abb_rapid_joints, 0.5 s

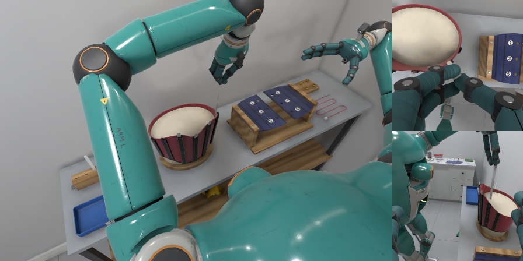R joints 46 61 12 72 143 -115 25, 400 -346 413, -22 96 -16, 97 24 10, 126, tips 0 -75 146, 12 74 147, -12 74 147. L joints 127 37 -74 91 -81 93 2, 459 -39 415, 34 -1 -94, 16 -98 7, 0, tips 0 4 144, 12 -5 146, -12 -4 144. Torso joints 470. Base. Camera -42 191 804, 64 -17 -75, -31 -95 -4
T_ROB_R: MoveAbsJ [45.8,61.1,12.0,72.1,143.3,-115.2,25.3], vmax, fine, tool0;
T_ROB_R: g_MoveTo 126.1;
T_ROB_R: Set_thumb [0.0,-74.9,145.6];
T_ROB_R: Set_index [11.5,73.6,146.7];
T_ROB_R: Set_middle [-11.5,73.6,146.7];
T_ROB_L: MoveAbsJ [126.6,36.6,-73.6,90.5,-81.4,93.3,2.3], vmax, fine, tool0;
T_ROB_L: g_MoveTo 0.0;
T_ROB_L: Set_thumb [0.0,4.0,144.0];
T_ROB_L: Set_index [11.5,-4.9,145.9];
T_ROB_L: Set_middle [-11.5,-3.7,144.4];
Set_torso [470.3];
Set_base [0.0,0.0,0.0];

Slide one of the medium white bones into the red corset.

T_ROB_L: MoveAbsJ [127.0,34.6,-73.9,88.9,-81.7,93.3,3.2], vmax, fine, tool0;
T_ROB_L: g_MoveTo 0.5;
T_ROB_L: Set_thumb [0.0,-3.7,139.5];
T_ROB_L: Set_index [11.5,3.8,142.1];
T_ROB_L: Set_middle [-11.5,0.5,142.3];
Set_base [0.1,0.2,0.0];
